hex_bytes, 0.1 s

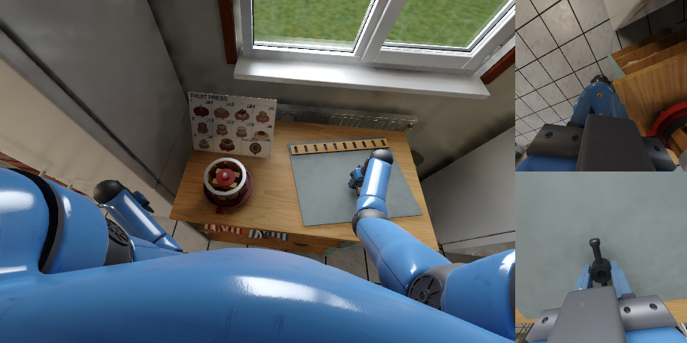R 466 858 396, 0 100 0, 100 0 9, 35. L -449 787 230, 0 100 -1, 67 1 74, 36. Base. Camera 910, 0 88 47, 100 0 0

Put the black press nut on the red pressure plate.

800800800800800800FFF8008008008008008009F480084D800
